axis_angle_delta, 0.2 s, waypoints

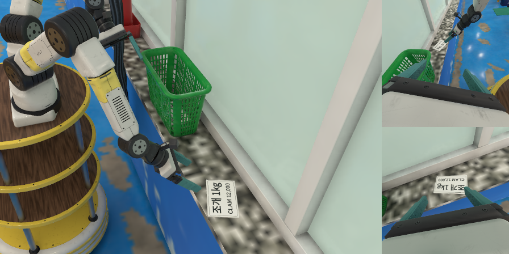R 513 -595 854, 72 -9 -69, -14 -99 -1, 110. L 422 -148 1053, 24 -77 -59, -95 -5 -31, 110. Camera 126 -1339 1758, 34 69 -64, 92 -40 6

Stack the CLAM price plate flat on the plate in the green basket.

right position: 4.2 -1.8 -2.2; rotation: 0.10 0.98 -0.15 6.5
left position: -1.9 -0.3 -0.8; rotation: 0.78 -0.06 -0.62 8.1
